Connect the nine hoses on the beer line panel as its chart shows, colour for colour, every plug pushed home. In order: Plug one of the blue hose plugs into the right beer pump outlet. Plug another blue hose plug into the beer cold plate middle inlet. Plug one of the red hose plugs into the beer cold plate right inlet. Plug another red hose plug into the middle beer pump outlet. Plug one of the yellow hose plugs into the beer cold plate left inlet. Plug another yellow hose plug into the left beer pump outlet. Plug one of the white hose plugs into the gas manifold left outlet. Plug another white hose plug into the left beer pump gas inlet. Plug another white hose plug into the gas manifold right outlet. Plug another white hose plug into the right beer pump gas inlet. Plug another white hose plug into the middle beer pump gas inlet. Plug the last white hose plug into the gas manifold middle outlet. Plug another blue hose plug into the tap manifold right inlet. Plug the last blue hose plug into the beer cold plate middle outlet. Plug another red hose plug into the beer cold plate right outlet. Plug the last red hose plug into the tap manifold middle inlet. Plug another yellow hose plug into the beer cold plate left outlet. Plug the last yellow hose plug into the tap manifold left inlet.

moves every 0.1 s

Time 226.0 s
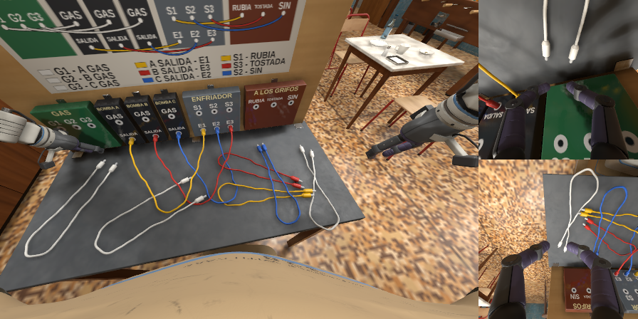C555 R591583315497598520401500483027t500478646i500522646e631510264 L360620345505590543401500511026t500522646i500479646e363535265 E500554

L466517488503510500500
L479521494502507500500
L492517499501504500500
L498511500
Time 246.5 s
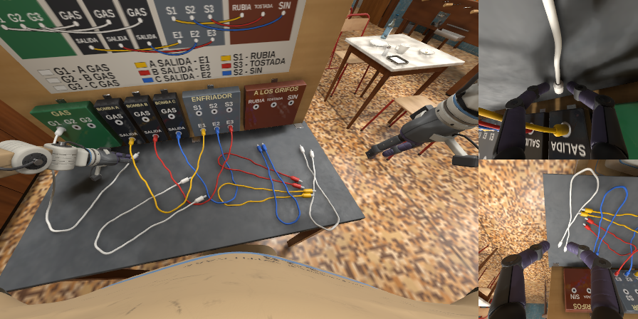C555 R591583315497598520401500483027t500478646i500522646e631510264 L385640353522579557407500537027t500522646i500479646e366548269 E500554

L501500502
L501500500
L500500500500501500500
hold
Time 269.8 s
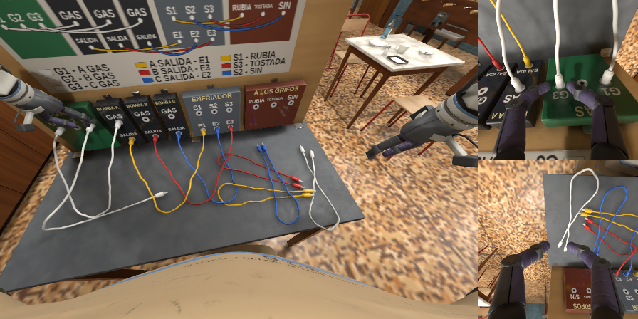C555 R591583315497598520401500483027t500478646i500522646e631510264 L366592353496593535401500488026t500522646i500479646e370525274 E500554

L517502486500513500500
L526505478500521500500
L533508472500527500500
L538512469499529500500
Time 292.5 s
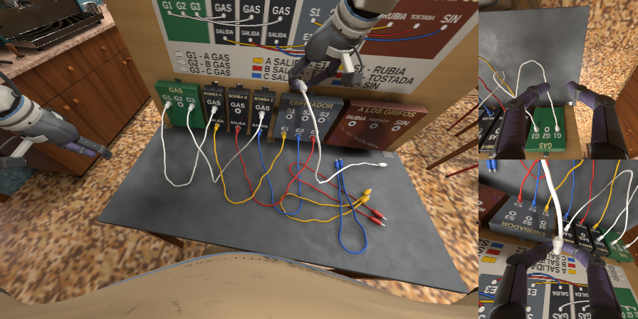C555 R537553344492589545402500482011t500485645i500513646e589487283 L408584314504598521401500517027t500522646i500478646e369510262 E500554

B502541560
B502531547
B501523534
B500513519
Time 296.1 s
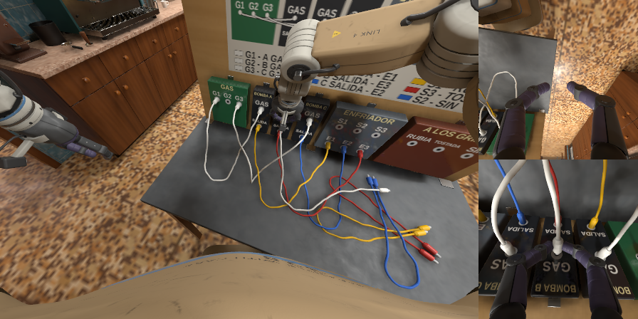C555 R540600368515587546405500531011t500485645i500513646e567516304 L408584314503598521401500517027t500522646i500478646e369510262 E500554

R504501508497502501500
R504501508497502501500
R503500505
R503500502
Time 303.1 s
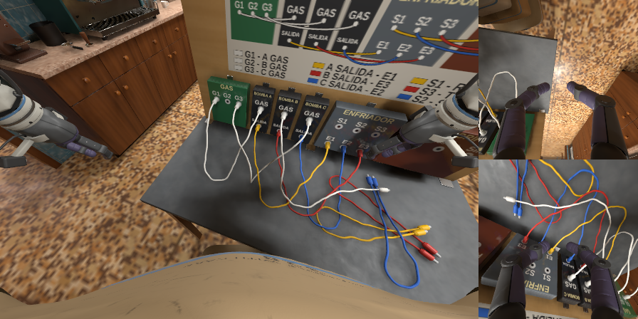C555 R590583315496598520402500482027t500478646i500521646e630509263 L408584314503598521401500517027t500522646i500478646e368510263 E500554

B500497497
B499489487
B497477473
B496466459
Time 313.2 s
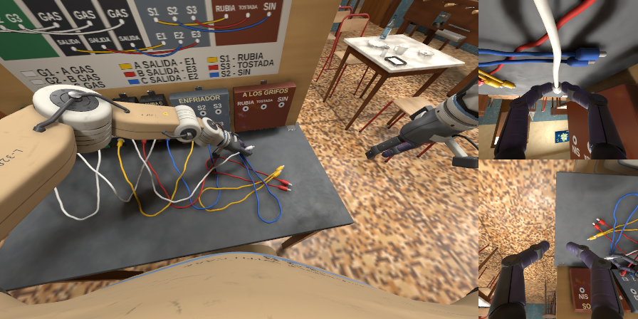C555 R590584314496598520402500482027t500478646i500521646e630509263 L507629359557574535448500585010t500511645i500485646e427547306 E500554

L499451499
L498449498500498500500
L496450498500498500500
L485457497500496499500
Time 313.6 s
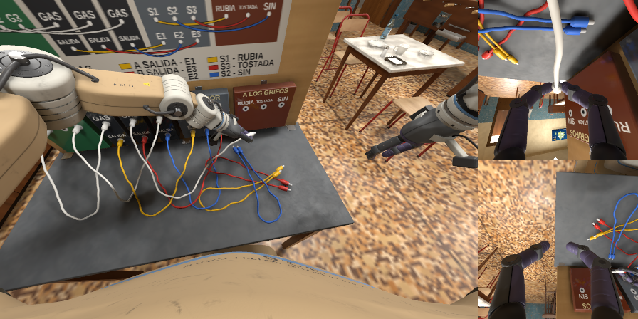C555 R590583314496598520402500482027t500478646i500521646e630509263 L507609358556574538445499583010t500511645i500485646e422534307 E500554

L472465495500494499500e475474494
L460478493500492499500
L454490492500491500500
L452496492500491500500
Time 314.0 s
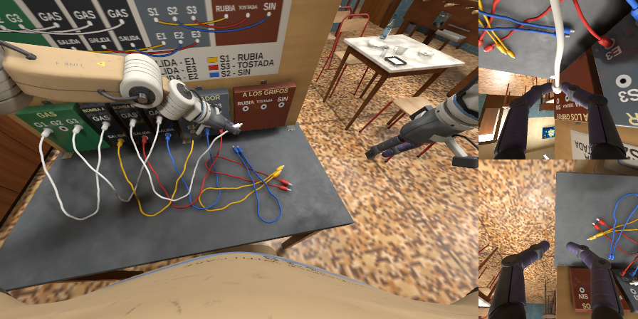C555 R590583314496598520402500482027t500478646i500521646e630509263 L492599356552573544436499577010t500511645i500485646e408526303 E500554

L451498492500490500500
L451498492500490499500e463498483
L452498492500491499500e465497481
L451498492500491499500
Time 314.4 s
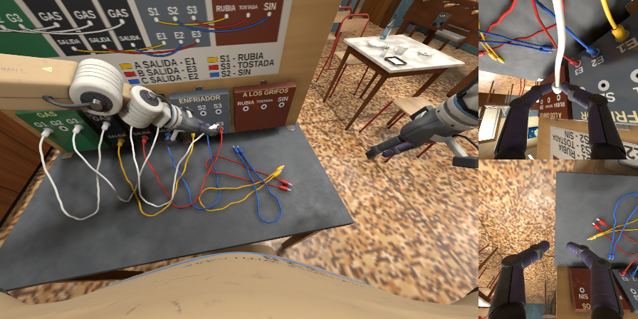C555 R590584314496598520402500482027t500478646i500521646e630509263 L471598354546572551426500567010t500511645i500485646e392525296 E500554

L451498492500490500500
L451498492501490500500
L451498492501490500500
L451498492500490500500
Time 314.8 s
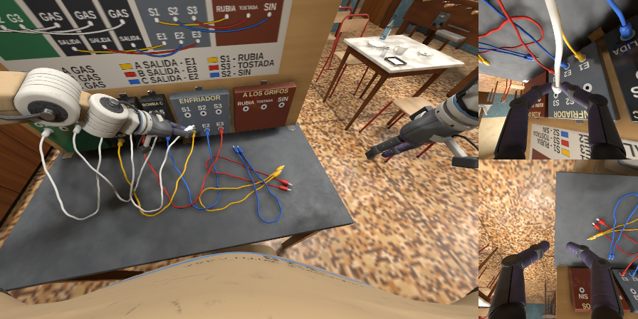C555 R590584314496598520402500482027t500478646i500521646e630509263 L451598351539571558417500556010t500511645i500485646e378527285 E500554

L451498492500490500500e474501470
L452498492501491500500
L452497492501491500500
L452497492500490500500
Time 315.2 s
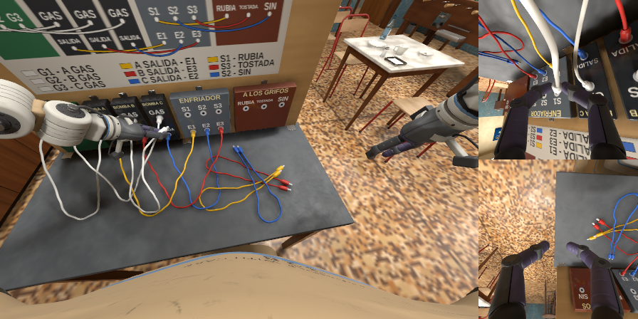C555 R590583314496598520402500482027t500478646i500521646e630509263 L433597348532571563411500545010t500511645i500485646e367529271 E500554

L453498493500490500500
L453498493501490500500
L453498492501490500500
L452497492501490500500
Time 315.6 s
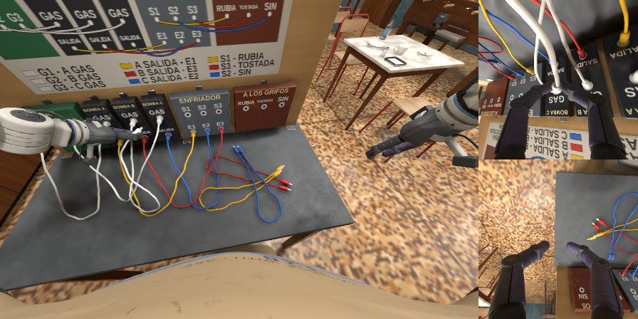C555 R590583315496598520402500482027t500478646i500521646e630509263 L412596346522570568405500532010t500511645i500485646e360533256 E500554

L454497493501491500500
L453498493500490500500
L454498493500490500500
L454497492501490500500
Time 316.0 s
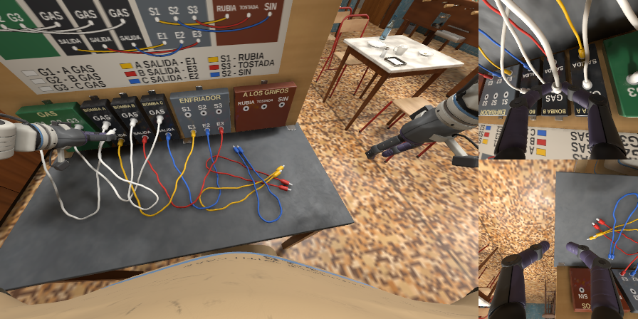C555 R590583315496598520402500482027t500478646i500521646e630509263 L389596343512570571401500516010t500511645i500485646e357538244 E500554

L453498492501490501500
L453498492501490501500
L454498493501490500500
L452498493501490500500
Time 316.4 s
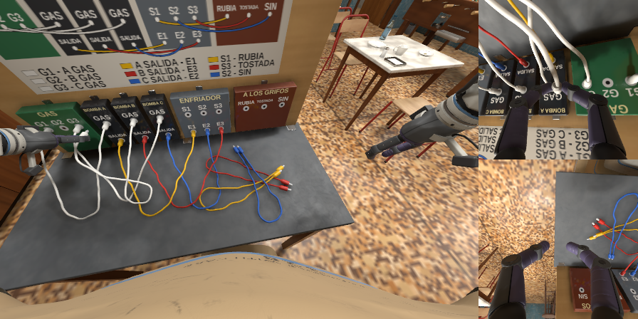C555 R590583315496598520402500482027t500478646i500521646e630509263 L368596340502569573400500502010t500511645i500485646e357541235 E500554

L453499493501490500500e501507490
L455501497501490501500e501504498
L457503503501490501500e500499506
L468507511500491501500e500493516
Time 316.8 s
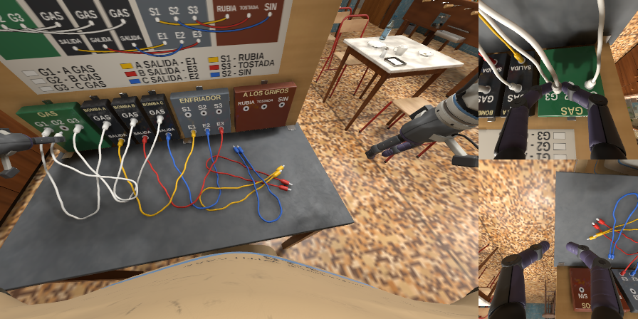C555 R590583315496598520402500482027t500478646i500521646e630509263 L348597339491568573401500488010t500511645i500485646e357543233 E500554

L481510516500494501500
L492507515501496501500
L498504510
L501501505500499500500
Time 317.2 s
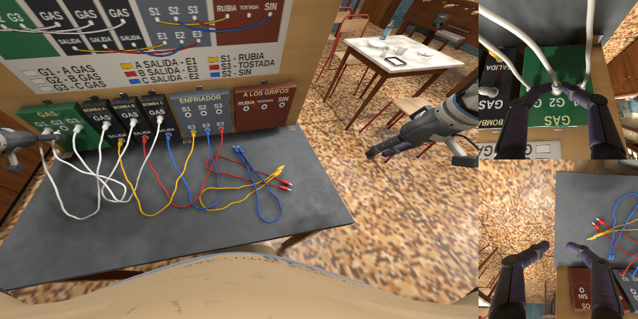C555 R590583315496598520402500482027t500478646i500521646e630509263 L342600345486567573402500482010t500511645i500485646e357540240 E500554

L501500501
hold
hold
hold
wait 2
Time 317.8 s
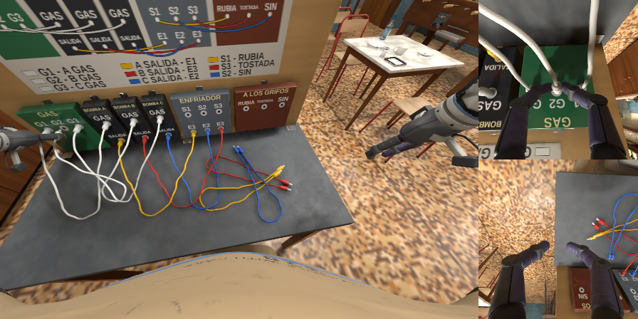C555 R590583315496598520402500482027t500478646i500521646e630509263 L342601346486568572402500481010t500511645i500485646e357540241 E500554

L503498500
hold
L502498499
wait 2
L501498499
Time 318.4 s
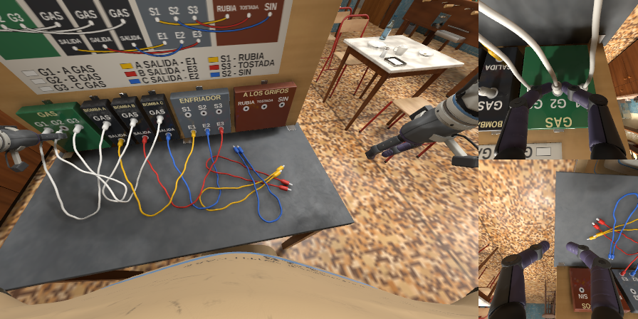C555 R590583315496598520402500482027t500478646i500521646e630509263 L343601346486568572402500481010t500511645i500485646e357540241 E500554

L501498500499501500500
L500498501496504499500
L500497503493506499500
L500497504492506499500t500474485i500542472
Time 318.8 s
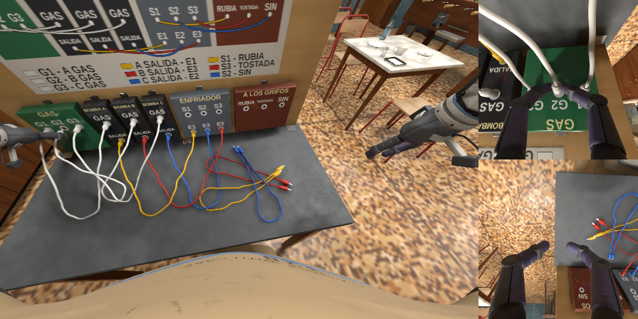C555 R590583315496598520402500482027t500478646i500521646e630509263 L343601347491573568401500487010t500511645i500485646e357538244 E500554

L499497504493505499500
L499498504
L500499503
L500499502
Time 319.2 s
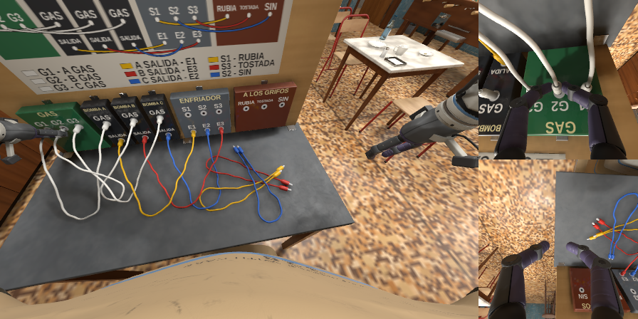C555 R590583315496598520402500482027t500478646i500521646e630509263 L342601349494576565400500490010t500511645i500485646e358536250 E500554

L500498502500500501500
hold
L501498501
hold
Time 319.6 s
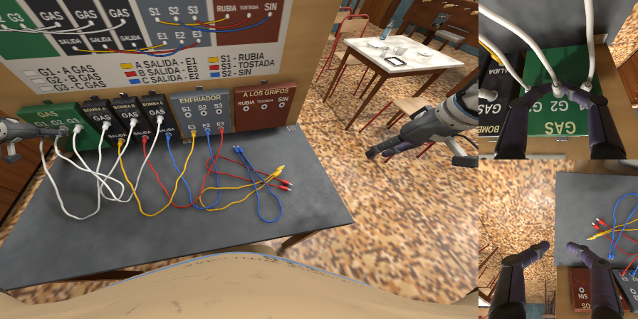C555 R590583315496598520402500482027t500478646i500521646e630509263 L342601350493576565400500490010t500511645i500485646e359536251 E500554

hold
hold
hold
L501498501
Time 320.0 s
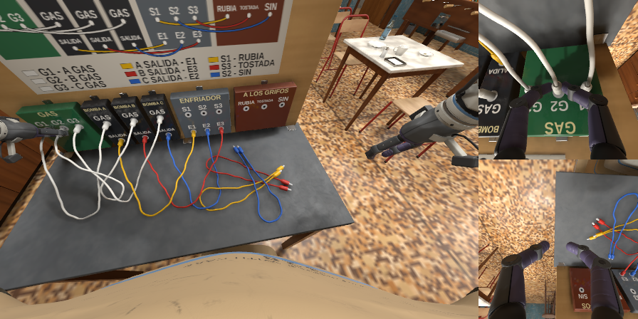C555 R590583315496598520402500482027t500478646i500521646e630509263 L342601350493576565400500490010t500511645i500485646e359536251 E500554

L501498504
L501497506
L501496507
L500496508
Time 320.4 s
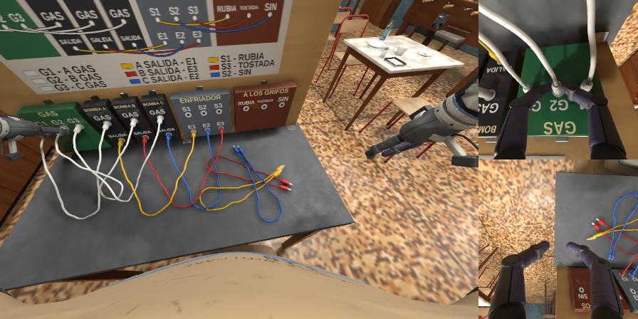C555 R590583315496598520402500482027t500478646i500521646e630509264 L342601352493576564400500490010t500511645i500485646e359535254 E500554

L500497507
L500496509
L500496510
Lt500473484i500541474
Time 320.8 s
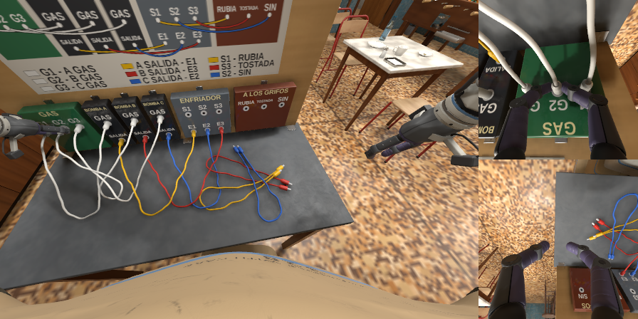C555 R590583315496598520402500482027t500478646i500521646e630509265 L341601353494577564400500490010t500511645i500485646e360535256 E500554

L501496506
hold
hold
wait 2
L501496508
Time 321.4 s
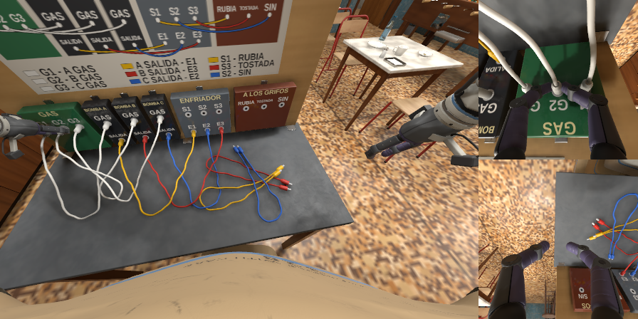C555 R590583315496598520402500482027t500478646i500521646e630509264 L341601353494577564400500490010t500511645i500485646e360535256 E500554

L500496510
L500496511
L500496512
L500496511
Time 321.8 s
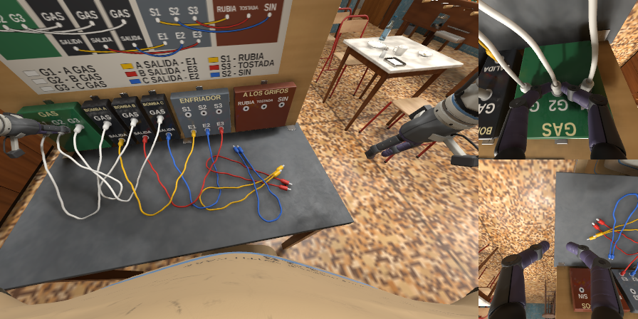C555 R590583315496598520402500482027t500478646i500521646e630509264 L341601354494577564400500490010t500511645i500484646e360534257 E500554

hold
L500495511
hold
L500495508
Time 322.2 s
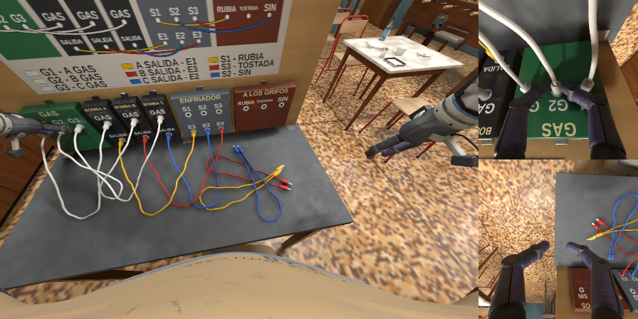C555 R590583315496598520402500482027t500478646i500521646e630509265 L341601354494577564400500490010t500510644i500484646e360534258 E500554

L501495507
hold
hold
L501495504t500477487i500537479
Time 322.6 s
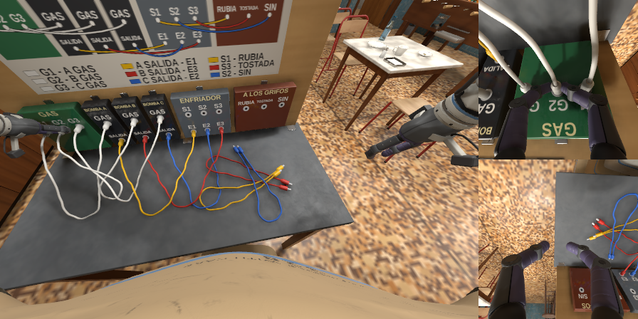C555 R590583315496598520402500482027t500478646i500521646e630509264 L341601354494577564400500490010t500511644i500484646e360535257 E500554

L502496501t500490496i500517494
L502496501t500501500i500500501
L501494500t500502500i500498500
L502489496t500504500i500496500
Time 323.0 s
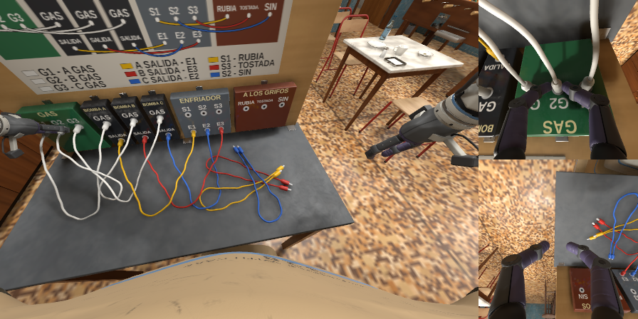C555 R590583315496598520402500482027t500478646i500521646e630509263 L342600353494576565400500491015t500514645i500483647e360535255 E500554

L503484489t500507500i500494499
L503480483t500508501i500496500
L503479483i500498500
L502485489
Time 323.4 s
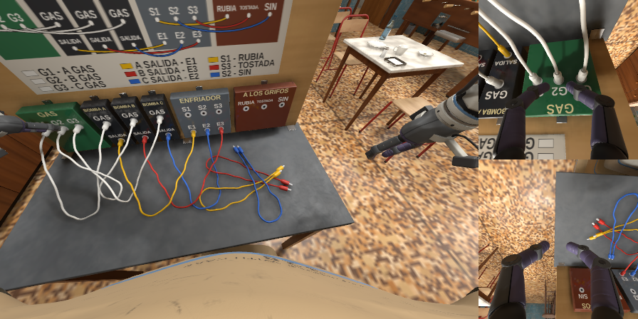C555 R590583315496598520402500482027t500478646i500521646e630509263 L343593347493575565400500490026t500521646i500478646e358535248 E500554

L501493496
L501497499
hold
hold
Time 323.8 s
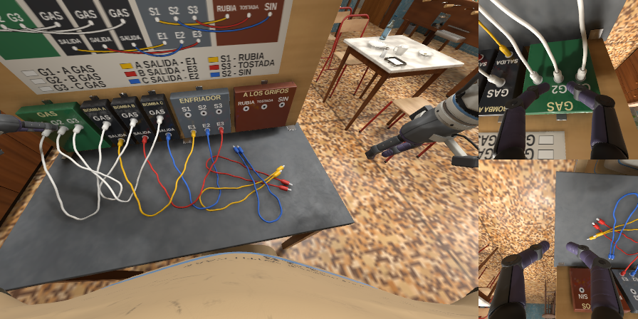C555 R590583315496598520402500482027t500478646i500521646e630509263 L343592347494576565400500490027t500522646i500478646e358535247 E500554

hold
L510497494498501500500
L521495489496502499500
L532493483493503499500
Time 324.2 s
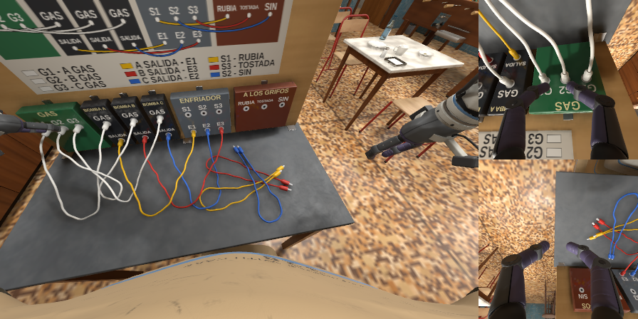C555 R590583315496598520402500482027t500478646i500521646e630509263 L348591344495578562400500492027t500522646i500478646e358535247 E500554

L540493479491505499500
L546492477490506500500
L548492476489506500500
L548491476489505499500
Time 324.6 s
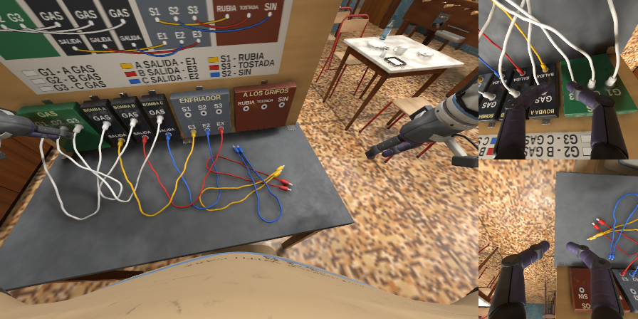C555 R590583315496598520402500482027t500478646i500521646e630509263 L367589334499586551400499500027t500522646i500478646e358533247 E500554

L548492476489505499500
L549492476488506500500e505482517
L549492476488506500500e508474519
L550492475488506500500e511469520
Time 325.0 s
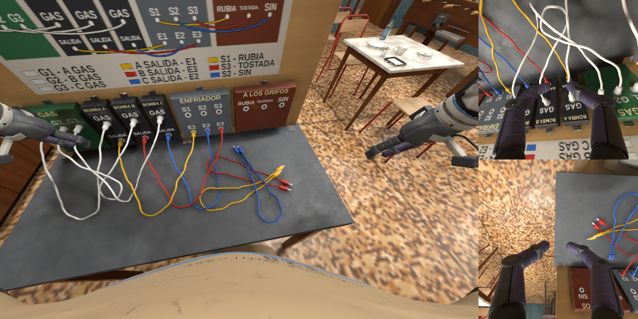C555 R590583315496598520402500482027t500478646i500521646e630509263 L388586324503593537400500508027t500522646i500478646e360527253 E500554

L548492475489506500500e515466520
L544493477489506501500e516466519
L539493479490505501500e518467518
L529495484493503500500e515477514
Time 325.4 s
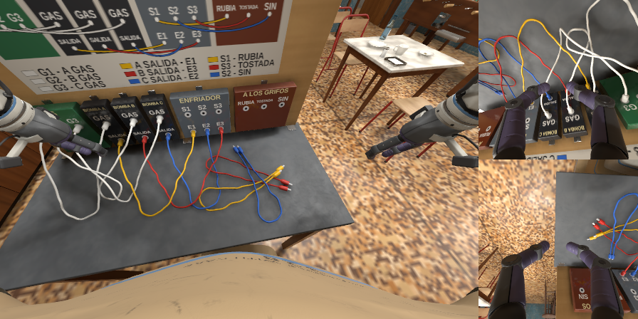C555 R590583315496598520402500482027t500478646i500521646e630509263 L405583315503597524401499515027t500522646i500478646e366513260 E500554

L519496489495502499500
L510498493497502499500
hold
hold
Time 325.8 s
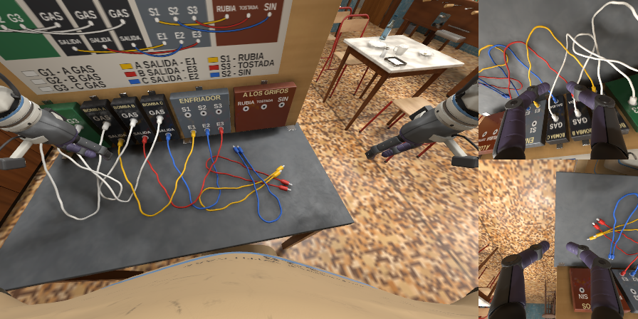C555 R590584315496598520402500482027t500478646i500521646e630509263 L409583313504598521401500517027t500522646i500478646e368510262 E500554

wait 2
L500499499
hold
L499500499
hold
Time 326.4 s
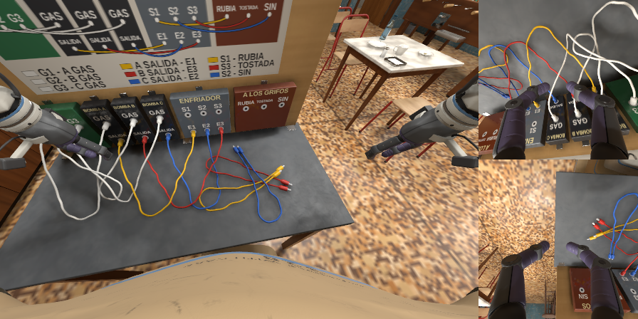C555 R590583315496598520402500482027t500478646i500521646e630509263 L408584313504598521401500517027t500522646i500478646e368510262 E500554

hold
hold
B500502504
B500508516
B500516532
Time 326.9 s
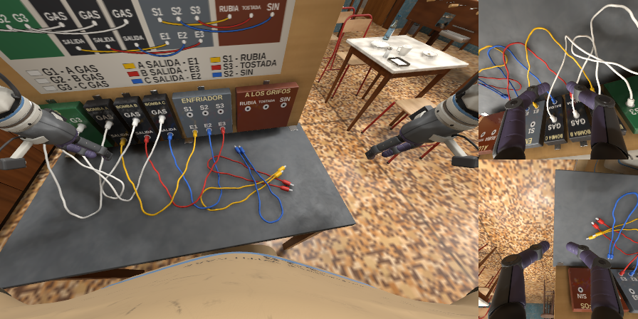C555 R590584315496598520402500482027t500478646i500521646e628509264 L408583313504598521401500517027t500522646i500478646e366510261 E500554

B499524547
B499531560
L498499498 B499535567
B499534566
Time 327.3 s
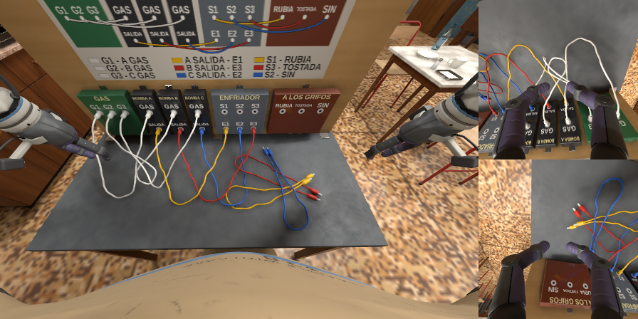C555 R590583314496598520402500482027t500478646i500521646e630508263 L408584313504598521401500517027t500522646i500478646e368510261 E500554

B499532562
B499527553
B499519538
B500511522
